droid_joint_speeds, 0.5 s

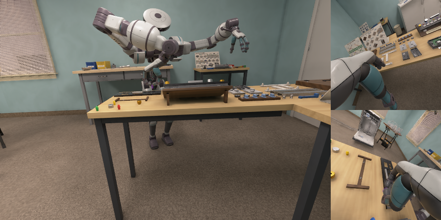R joints 148 30 -124 98 -65 105 12, 676 -201 827, -3 -4 -100, -68 -73 5, 0, tips 24 43 134, 28 68 136, 9 55 81. L joints 107 110 -54 121 95 -66 16, 520 572 1020, 0 0 -100, -100 0 0, 119, tips 22 14 152, 30 -130 154, 6 -130 154. Torso joints 271. Base. Camera 1595 -400 969, -91 27 -31, 30 95 -5

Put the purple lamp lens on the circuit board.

[-0.06, -0.41, 0.13, -0.23, 0.23, 0.07, 0.15, 1.00, 0.002, 0.005, -0.004, 0.001, -0.005, -0.003, 0.000, 0.000, -0.002, 0.00, 0.00, 0.00, 0.00, 0.00, 0.00, 0.00, 0.00, 0.000, 0.000, 0.000, 0.000, 0.000, 0.000, 0.000, 0.000, 0.000, 0.000, 0.000, 0.000, 0.000]
